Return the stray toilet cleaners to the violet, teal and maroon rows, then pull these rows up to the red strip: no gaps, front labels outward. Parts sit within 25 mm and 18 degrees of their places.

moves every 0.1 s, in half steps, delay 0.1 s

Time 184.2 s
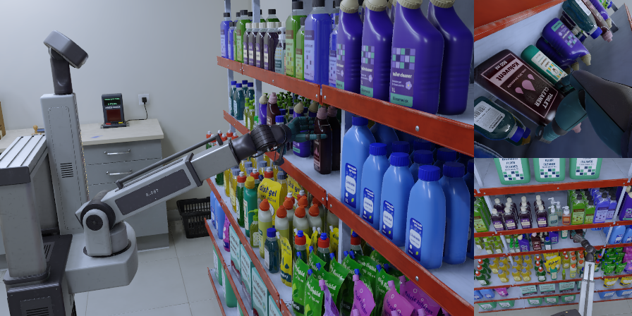C515 R573588649600499498502502600084t515498622i521601620m504595623r487594620l472589604e500595623

Rl500497501
Rl500501500
Ri500501500l500501500
Rl500497501
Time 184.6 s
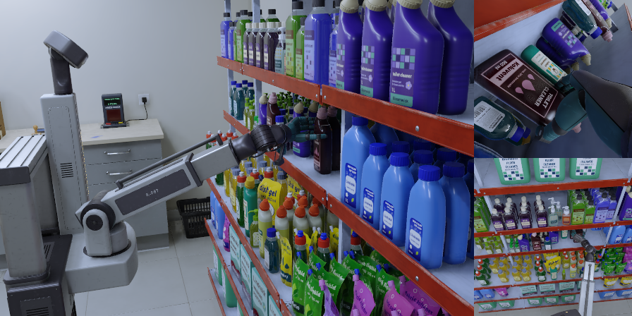C515 R573588649600499498502501600084t515498622i521600620m504595623r487594620l472588605e500595623

hold
Ri500499500l500496501
Ri500496501l500501500
Ri500497501
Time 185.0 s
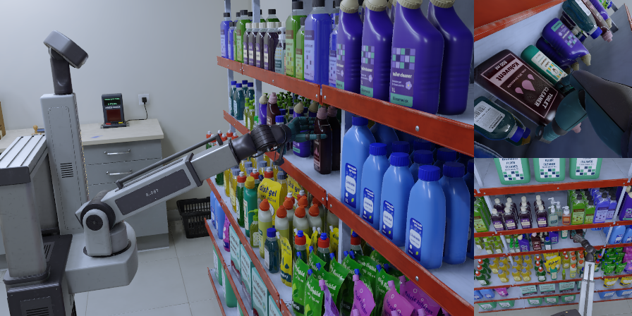C515 R573588649600499498502502600084t515498622i521599620m504595623r487594620l472586605e500595623

Ri500501500
hold
Ri500499500
Ri500496501
Ri500497501
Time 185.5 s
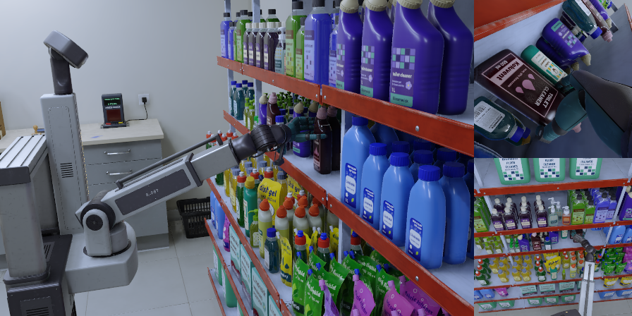C515 R573588649600499498502502600083t515498622i521597621m504595623r487595620l472587605e500595623

Ri500503499
Ri500503499
Ri500499500
Ri500497501
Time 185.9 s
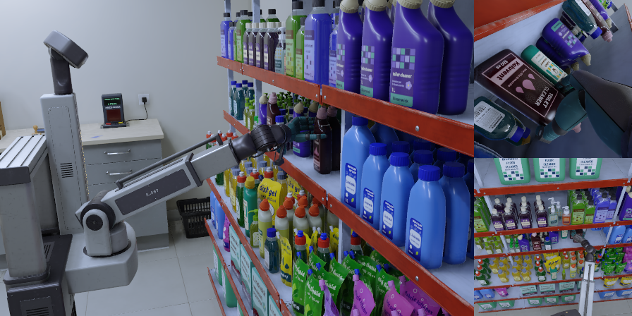C515 R573588649600499498502502600084t515498622i521599620m504595623r487595620l472587605e500595623

Ri500502499
Ri500503499
Ri499500500
Ri500497501
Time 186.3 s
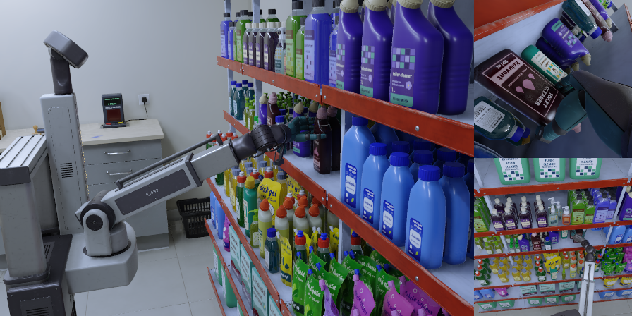C515 R573588649600499498502501600084t515498622i521600620m504595623r487595620l472587605e500595623

Ri500501500
Ri500499500
Ri500497501
Ri500497501
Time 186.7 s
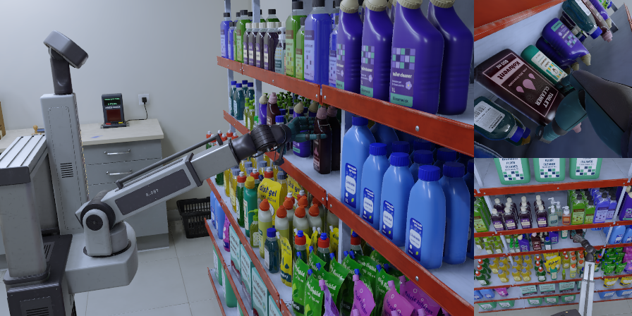C515 R573588649600499498502501600083t515498622i521597621m504595623r487595620l472587605e500595623

Ri500502499
Rt500507501i500499500m500497500l500505498
Rt500521500i500492501m500493500r500498500
Rt501533497i500485502m500490500r500496500
